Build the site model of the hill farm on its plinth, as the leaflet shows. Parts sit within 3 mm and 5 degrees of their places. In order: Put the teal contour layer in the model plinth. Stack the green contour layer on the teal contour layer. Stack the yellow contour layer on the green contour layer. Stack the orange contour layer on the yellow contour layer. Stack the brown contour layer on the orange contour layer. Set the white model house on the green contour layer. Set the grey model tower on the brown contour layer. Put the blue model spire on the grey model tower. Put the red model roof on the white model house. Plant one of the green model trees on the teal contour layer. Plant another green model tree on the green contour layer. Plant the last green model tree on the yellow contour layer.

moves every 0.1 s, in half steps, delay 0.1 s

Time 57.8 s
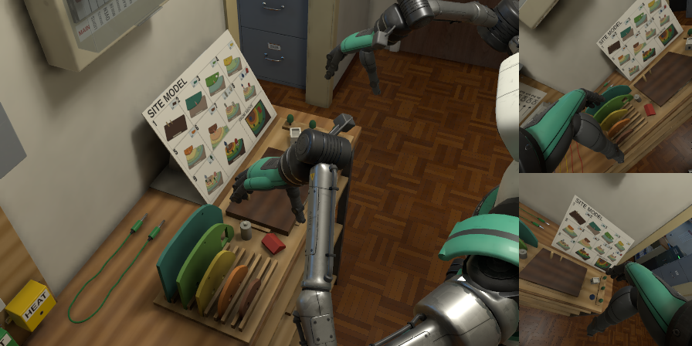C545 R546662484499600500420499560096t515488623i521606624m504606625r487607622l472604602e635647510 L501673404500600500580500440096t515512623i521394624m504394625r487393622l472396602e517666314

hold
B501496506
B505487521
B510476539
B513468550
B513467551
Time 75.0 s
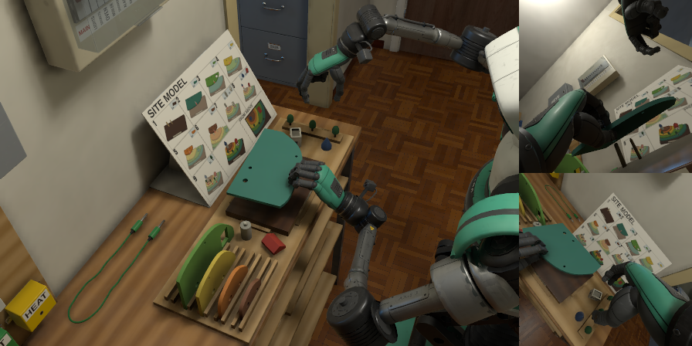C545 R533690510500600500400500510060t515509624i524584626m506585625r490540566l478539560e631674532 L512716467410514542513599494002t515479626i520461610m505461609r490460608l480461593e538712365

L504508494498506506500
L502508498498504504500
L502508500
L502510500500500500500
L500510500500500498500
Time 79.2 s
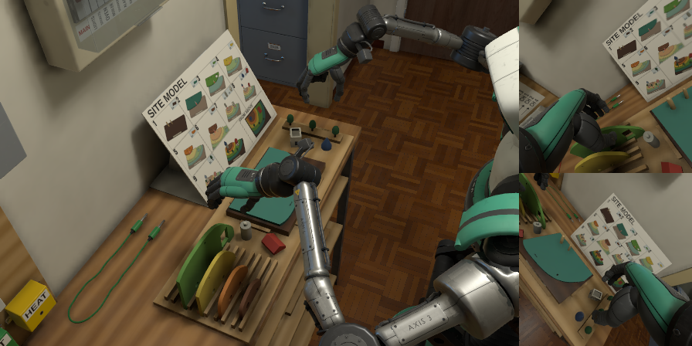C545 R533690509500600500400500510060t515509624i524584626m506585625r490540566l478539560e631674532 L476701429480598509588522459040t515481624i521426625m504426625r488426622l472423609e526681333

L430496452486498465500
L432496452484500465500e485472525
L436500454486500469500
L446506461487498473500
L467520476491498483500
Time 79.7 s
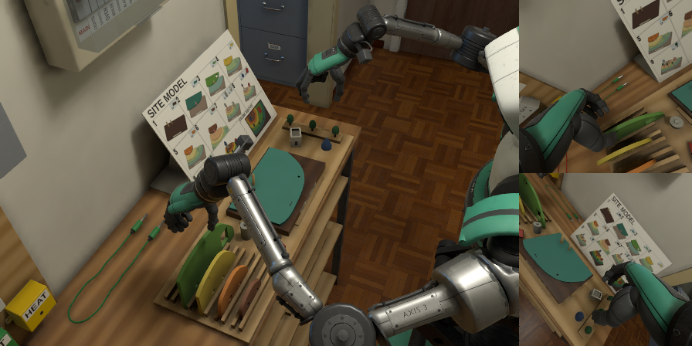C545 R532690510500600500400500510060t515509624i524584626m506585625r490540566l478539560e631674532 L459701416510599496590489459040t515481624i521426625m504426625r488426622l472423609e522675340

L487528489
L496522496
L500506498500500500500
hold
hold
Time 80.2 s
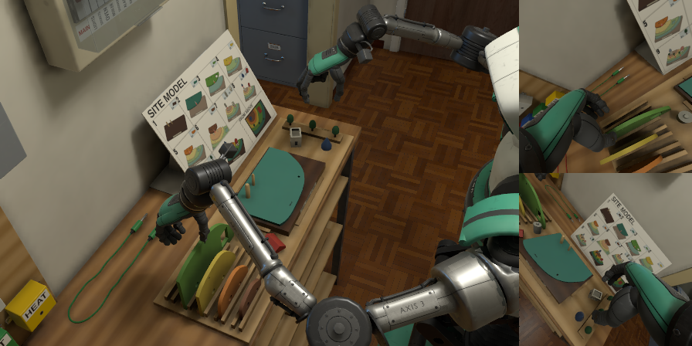C545 R533690509500600500400500510060t515509624i524584626m506585625r490540566l478539560e631674532 L458705415513599494590485459040t515481624i521426625m504426625r488426622l472423609e522676341

L500500500
L500500500
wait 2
Lt498512500i501506501m500506502r499507501l499511500
Li501513497m500513496r499513497l500512500
Li501513497r499513497l500512499
Li500513496m500513495r501512496l501512498
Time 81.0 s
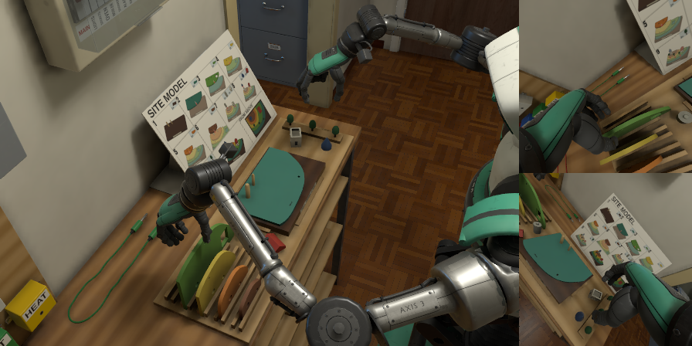C545 R533690510500600500400500510060t515509624i524584626m506585625r490540566l478539560e631674532 L458705415513599494590486459041t514491624i522435624m504435624r487435620l472434610e522676341

Li499512495m500512494r502512495l502511497
Li499512495m501511494r502511494l503510497
Li499512494m501511493r501511494l504510496
Li499511493m501510492r501510494l504509495
Li499511493m500510493r501509495l504509495
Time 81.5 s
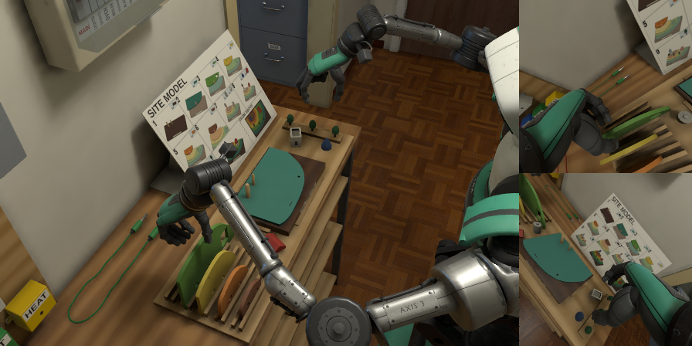C545 R533690510500600500400500510060t515509624i524584626m506585625r490540566l478539560e631674532 L458705415513599494590486459025t513493624i521453616m505452615r488452613l475450605e522676341

Li499509493m500507494l503507495
Li499506495m500504497l502505496
Ll502503497
L500502500l502502497
L498514502500502502500l501502497
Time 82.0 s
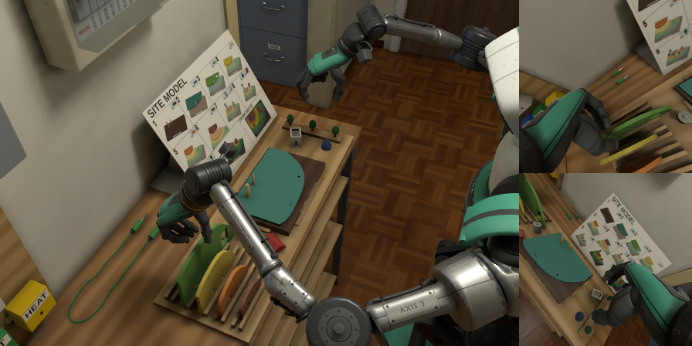C545 R533690510500600500400500510060t515509624i524584626m506585625r490540566l478539560e631674532 L458705415513599494590486459015t513493624i519464608m505461608r489460608l479459598e522676341

L496526504500502504500l501501497
L496534502500502502500l502500498
L500536500
L502532498l501500499
L504524498
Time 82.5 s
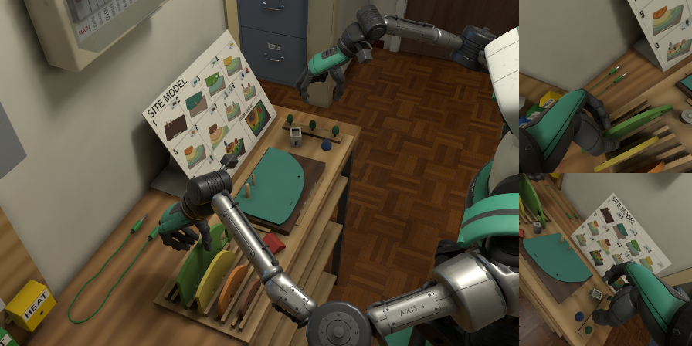C545 R532690510500600500400500510060t515509624i524584626m506585625r490540566l478539560e631674532 L457713415512599494590487458015t513493624i519464608m505461607r489460608l479462594e523678341

L504512498
hold
hold
hold
Lt501486502
Lt502481501
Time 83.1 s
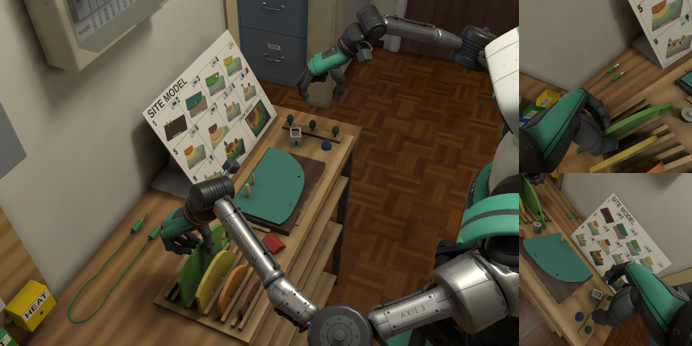C545 R533690510500600500400500510060t515509624i524584626m506585625r490540566l478539560e631674532 L458715415512599494590487458015t513492624i519464608m505461607r489460608l481461594e524680340

Lt502480500
Lt503477497
Lt503475496i500503498
Lt503473494i500505496
Lt503472493i500508493m501502499
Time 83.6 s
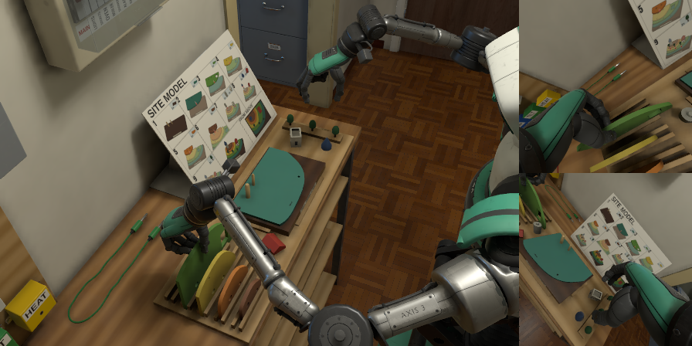C545 R533690509500600500400500510060t515509624i524584626m506585625r490540566l478539560e631674532 L458715415512599494590487458002t515478626i520461610m505460608r489460608l481461594e524680340

Li501509493m501504498
Lm501505497
Li500509493m501507496
hold
hold
R500500500 L500474500i499504497m500502498
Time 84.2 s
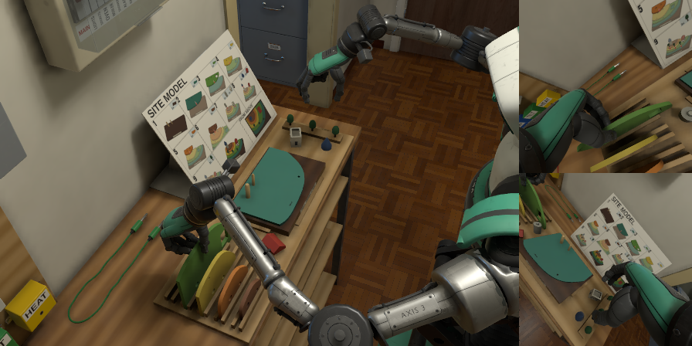C545 R533690509500600500400500510060t515509624i524584626m506585625r490540566l478539560e631674532 L458715415512599494590487458002t515478626i520462609m505460609r489460608l481461594e523680340

L502448502502500504500i499506495m500502497
L515432513505498514500i498508493m500504495
L533436520511498523500m499506494e506486472
L545444526514498531500m499507493r500501500e510492462
L551454529514498533500i499509492m499508493
